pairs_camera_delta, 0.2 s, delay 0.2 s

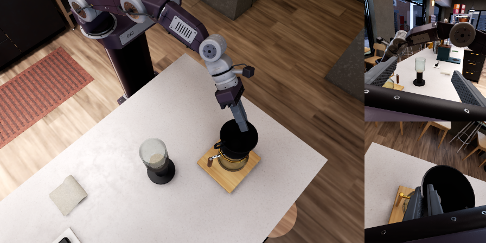R 196 14 797, 42 84 35, -40 51 -76, 10. L 97 -472 845, -39 86 -33, -89 -27 36, 110. Camera 1849, -4 -44 -90

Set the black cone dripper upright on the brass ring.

R: position x=+0 y=+3 z=+5 rotation rx=+0.3 ry=-0.4 rz=+0.2 grip=-10 | L: position x=+0 y=+0 z=+0 rotation rx=+0.0 ry=+0.1 rz=+0.0
